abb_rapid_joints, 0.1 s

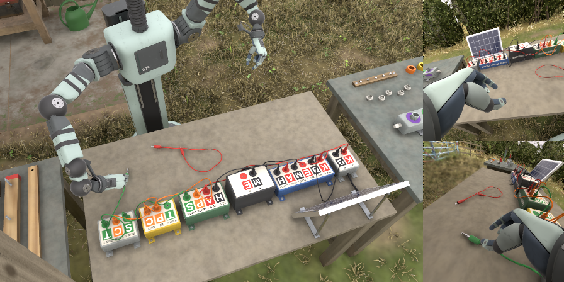R joints 110 52 30 69 24 -72 -95, 445 -340 80, -51 28 -81, 50 86 -2, 14, tips 13 20 104, 13 58 105, 6 37 62, -9 34 56. L joints 160 17 -73 126 -70 -22 -21, 347 373 254, 6 -54 -84, -99 -12 0, 14, tips 13 -21 104, 13 -58 105, 5 -37 62, -8 -34 56. Torso joints 713. Base. Camera 1195 -384 1238, -49 32 -81, 54 84 0
T_ROB_R: MoveAbsJ [110.1,52.3,30.1,68.9,24.2,-72.0,-95.2], vmax, fine, tool0;
T_ROB_R: g_MoveTo 14.4;
T_ROB_R: Set_thumb [13.0,20.5,104.2];
T_ROB_R: Set_index [12.9,58.3,105.3];
T_ROB_R: Set_middle [5.7,36.7,62.4];
T_ROB_R: Set_ring [-8.7,33.6,55.5];
T_ROB_L: MoveAbsJ [159.8,16.8,-72.8,126.1,-70.3,-22.3,-20.6], vmax, fine, tool0;
T_ROB_L: g_MoveTo 14.2;
T_ROB_L: Set_thumb [12.6,-20.7,104.4];
T_ROB_L: Set_index [12.7,-58.2,105.1];
T_ROB_L: Set_middle [5.3,-36.8,62.4];
T_ROB_L: Set_ring [-8.4,-33.6,55.6];
Set_torso [713.1];
Set_base [0.0,0.0,0.0];

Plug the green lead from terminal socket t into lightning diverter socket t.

T_ROB_R: MoveAbsJ [99.8,51.4,35.9,62.0,21.2,-78.3,-91.0], vmax, fine, tool0;
T_ROB_R: g_MoveTo 14.8;
T_ROB_R: Set_index [12.8,58.2,105.3];
T_ROB_R: Set_middle [5.6,37.1,62.7];
T_ROB_R: Set_ring [-8.8,33.6,55.6];
T_ROB_L: MoveAbsJ [159.9,16.9,-72.8,126.1,-70.3,-22.3,-20.7], vmax, fine, tool0;
T_ROB_L: g_MoveTo 14.3;
T_ROB_L: Set_thumb [13.0,-20.4,104.4];
T_ROB_L: Set_index [12.6,-57.9,105.0];
T_ROB_L: Set_middle [5.3,-36.8,62.2];
T_ROB_L: Set_ring [-8.4,-33.6,55.4];
Set_base [0.0,0.1,0.0];
